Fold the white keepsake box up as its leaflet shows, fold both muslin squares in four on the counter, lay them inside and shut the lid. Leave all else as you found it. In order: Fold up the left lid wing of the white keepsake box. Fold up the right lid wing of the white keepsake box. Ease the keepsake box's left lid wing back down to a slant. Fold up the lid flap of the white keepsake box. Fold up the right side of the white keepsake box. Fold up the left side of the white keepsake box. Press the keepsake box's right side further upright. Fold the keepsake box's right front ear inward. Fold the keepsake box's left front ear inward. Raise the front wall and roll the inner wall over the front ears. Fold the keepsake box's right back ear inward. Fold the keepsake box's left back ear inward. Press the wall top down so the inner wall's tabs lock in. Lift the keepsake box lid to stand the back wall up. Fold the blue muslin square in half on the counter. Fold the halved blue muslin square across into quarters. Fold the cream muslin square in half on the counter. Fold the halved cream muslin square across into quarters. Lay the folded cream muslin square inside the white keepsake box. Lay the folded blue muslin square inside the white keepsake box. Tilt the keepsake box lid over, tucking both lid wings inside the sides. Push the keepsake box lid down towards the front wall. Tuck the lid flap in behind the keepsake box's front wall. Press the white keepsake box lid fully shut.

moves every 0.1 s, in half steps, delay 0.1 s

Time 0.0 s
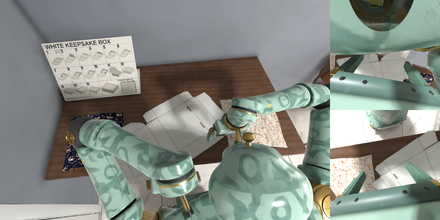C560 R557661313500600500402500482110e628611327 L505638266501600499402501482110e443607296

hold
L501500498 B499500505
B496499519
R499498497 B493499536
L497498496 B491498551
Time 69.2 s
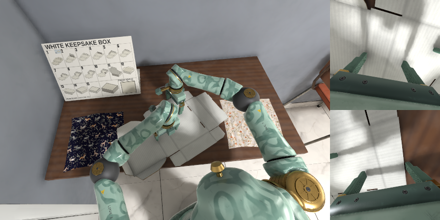C560 R508689368496599490446506584108e574631339 L498689328499600501584501554096e449641275

L501510498
L500510500
L500498500
hold
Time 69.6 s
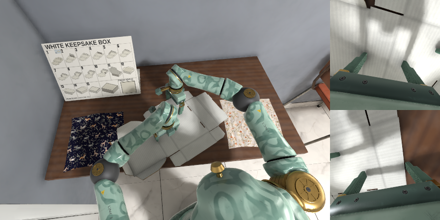C560 R508689368496599490446506584108e574631339 L498690328499600501584500554096e449643275

hold
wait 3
L501502498
L501506498
L501512498
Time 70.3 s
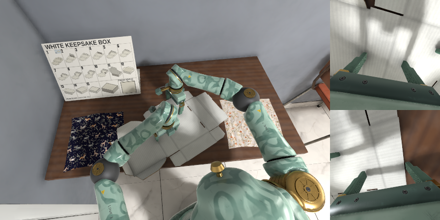C560 R508689368496599490446506584108e574631339 L498690328499600501584501554096e449642275

L501518498
L501520498
L501522498
L501524498
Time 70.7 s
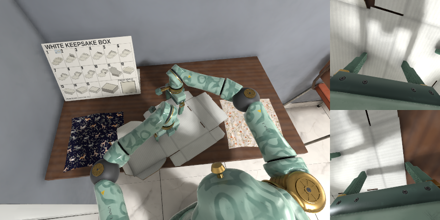C560 R508689368496599490446506584108e574631338 L498690328499600502584500554096e449643275

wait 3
L501526498
hold
R501504503
R501506503
R499502502
hold
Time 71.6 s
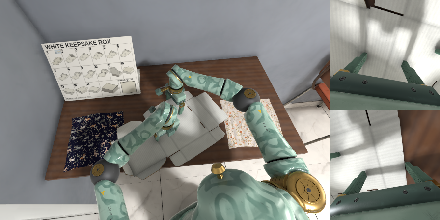C560 R508689368496599491446506584107e574631339 L498690328499600502584500554096e449643275

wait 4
R503502499
R504504497
hold
hold
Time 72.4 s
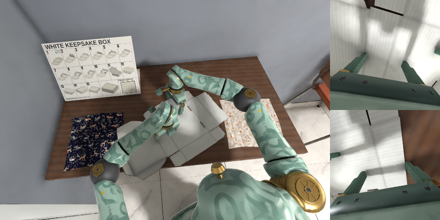C560 R509689368495599491446505584108e574631339 L498690328499600501584500554096e449643275

hold
R502502496
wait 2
R502502496
hold
R504502496
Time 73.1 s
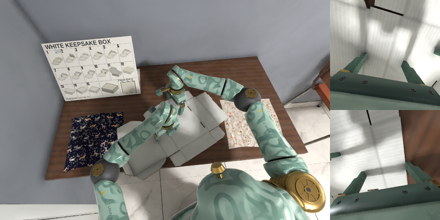C560 R509689368495600491446505584109e575631339 L498690328499600501584500554096e449643275

hold
R502502496
hold
R502502496
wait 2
R503502495
R503500495
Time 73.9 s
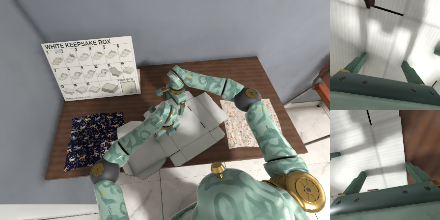C560 R509689367495600491446505584109e575631339 L498690328499600501584500554096e449643275

R503498495
R503494495
R503492495
R503490495
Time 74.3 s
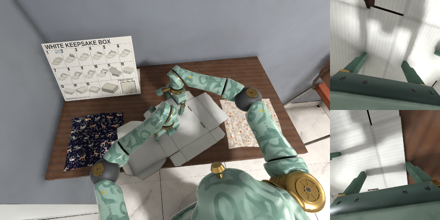C560 R509688367495600491446505584109e576630339 L498690328499600501584500554096e449643275

R502488496
R501490498
R500494500
hold
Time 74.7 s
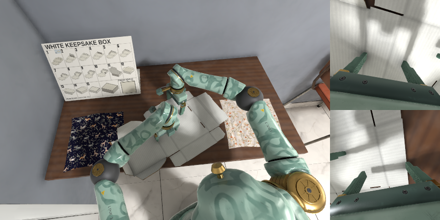C560 R510686366496599491446506584108e576629339 L498690328499600501584500554096e449643275

hold
hold
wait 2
R500504504
hold
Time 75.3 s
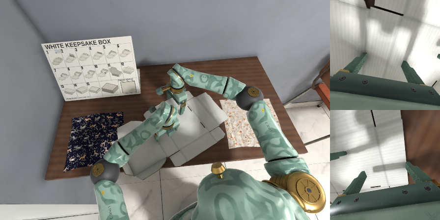C560 R510685366496599490446506584108e576629339 L498690328499600501584500554096e449643275

hold
hold
R497504505504500497500
R496508512506500492500
R497508514506500492500
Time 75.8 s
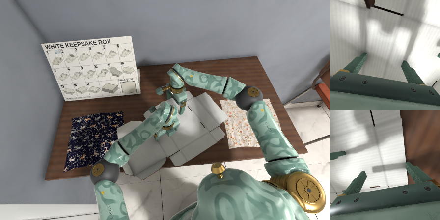C560 R510686367496600491446505584108e575629339 L498690328499600501584500554096e449643275

R498508513506502492500
R498510508
R498512504
R503514499
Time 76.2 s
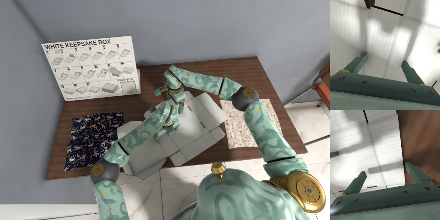C560 R509688369502600495447505585108e572629338 L498690328499600501584500554096e449643275

R504512497
R501508498
hold
hold
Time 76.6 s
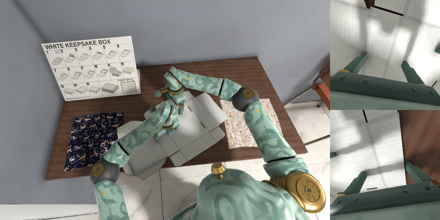C560 R509689369501600496447504585108e572630338 L498690328499600501584500554096e449643275

R500506500498498499497
R501506498498498499496
hold
R501506498496500498497
